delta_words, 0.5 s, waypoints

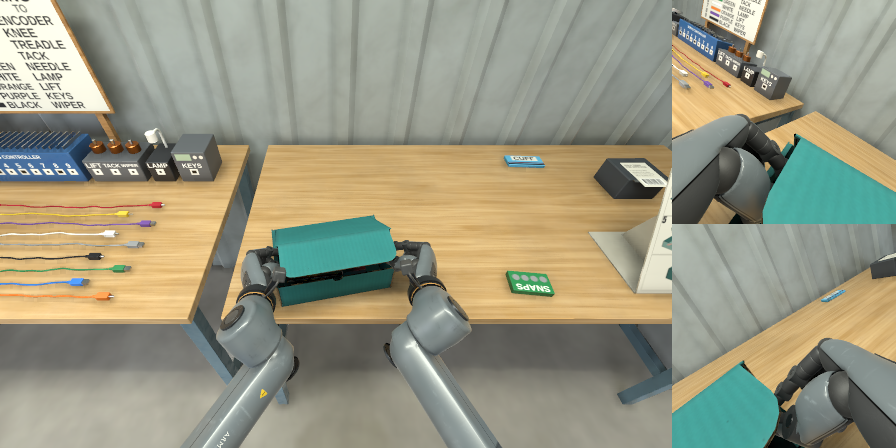R 119 527 427, -58 50 65, 74 -1 67, 1, tips 17 32 124, 24 55 126, 6 45 63, -14 42 56. L -108 530 413, 52 50 69, 79 1 -61, 0, tips 12 -41 121, 24 -49 122, 6 -43 71, -13 -41 63. Base. Head 0 46. Camera 628, 0 72 70, 100 0 0

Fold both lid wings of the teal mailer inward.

R down 2 tipaway 0 open 15t499493499i501513498m500500507r500498507 L right 1 away 1 tipaway 0 open 10t503513502i502484503m500499503r500500503 B500500500
